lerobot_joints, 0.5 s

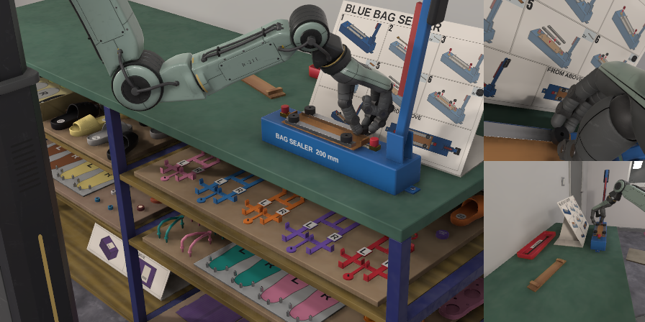R joints 47 13 100 14 -78 -20, 510 -367 89, 1 1 -100, 90 -43 0, 12, tips 8 40 146, 31 69 148, 9 74 150, -14 49 71. Torso joints 716. Base. Camera -674 -1318 795, 59 66 -46, 73 -68 -5
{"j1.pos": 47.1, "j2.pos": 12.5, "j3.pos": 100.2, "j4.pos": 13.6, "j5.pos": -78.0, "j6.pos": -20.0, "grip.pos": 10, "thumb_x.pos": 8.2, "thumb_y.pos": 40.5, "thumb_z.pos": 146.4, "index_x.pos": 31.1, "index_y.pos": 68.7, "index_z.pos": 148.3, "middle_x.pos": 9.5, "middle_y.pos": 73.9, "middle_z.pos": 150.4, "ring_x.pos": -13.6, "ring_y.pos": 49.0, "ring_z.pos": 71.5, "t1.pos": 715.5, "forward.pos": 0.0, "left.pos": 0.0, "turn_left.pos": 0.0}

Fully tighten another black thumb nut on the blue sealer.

{"j1.pos": 37.4, "j2.pos": 11.2, "j3.pos": 102.2, "j4.pos": -14.2, "j5.pos": -79.2, "j6.pos": 22.6, "grip.pos": 0, "thumb_x.pos": 23.2, "thumb_y.pos": 76.7, "thumb_z.pos": 132.6, "index_x.pos": 27.5, "index_y.pos": 53.2, "index_z.pos": 143.0, "middle_x.pos": 6.8, "middle_y.pos": 50.3, "middle_z.pos": 140.5, "ring_x.pos": -13.7, "ring_y.pos": 51.9, "ring_z.pos": 67.8, "t1.pos": 715.3, "forward.pos": -0.1, "left.pos": 0.0, "turn_left.pos": 0.0}
